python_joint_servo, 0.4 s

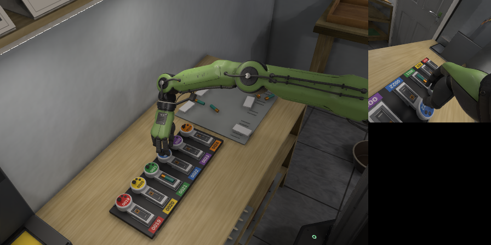R joints -52 89 28 73 81, 247 -723 101, 3 7 -100, 97 23 4, 26, tips 15 26 124, 24 67 126, 6 67 125, -10 40 66. Torso joints 621. Base. Camera 781 -232 918, -57 -44 -70, -57 82 -5
arm.servo_j([-0.909, 1.550, 0.483, 1.279, 1.406])
arm.gripper.move(0.026)
arm.move_thumb(0.015, 0.026, 0.124)
arm.move_index(0.024, 0.067, 0.126)
arm.move_middle(0.006, 0.067, 0.125)
arm.move_ring(-0.010, 0.040, 0.066)
torso.move(0.621)
base.move(0.000, 0.000, 0.000)

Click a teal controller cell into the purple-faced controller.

arm.servo_j([-0.908, 1.552, 0.483, 1.281, 1.407])
arm.move_index(0.024, 0.068, 0.126)
arm.move_middle(0.006, 0.067, 0.126)
arm.move_ring(-0.010, 0.041, 0.065)
base.move(0.048, -0.002, -0.087)
